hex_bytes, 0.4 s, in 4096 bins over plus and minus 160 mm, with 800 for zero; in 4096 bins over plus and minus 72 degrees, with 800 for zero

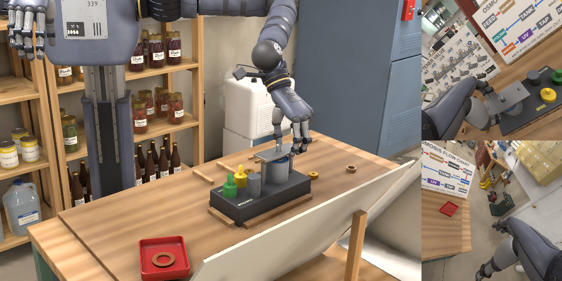R -340 221 990, 0 100 0, 4 0 -100, 96, tips 15 -12 123, 21 106 124, 4 106 125, -13 107 122, -28 104 102. L 182 467 1043, -2 100 -2, -61 1 79, 38, tips 14 -19 124, 24 -72 125, 6 -72 125, -10 -43 56, -22 -42 51. Base. Camera 1445, 0 40 92, 100 0 0

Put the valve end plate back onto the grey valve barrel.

8008008008008008000008008008008008008008008008008008008008008008007FA7FA86F800800800C21800800800800800800800800800800800800800800800800800800
